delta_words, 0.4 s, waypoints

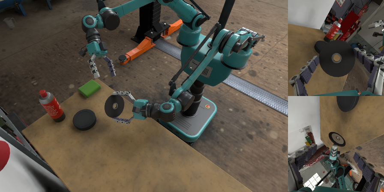R -170 603 588, 31 60 -74, 40 62 67, 116. L -133 692 483, -94 22 26, 1 -75 66, 110. Camera 829, 1 78 62, 100 -1 0

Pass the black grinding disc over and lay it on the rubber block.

R down 15 near 34 tipnear 2 cw 5 tipright 4 L left 12 up 33 away 12 tipaway 9 cw 4 tipleft 16 close 9
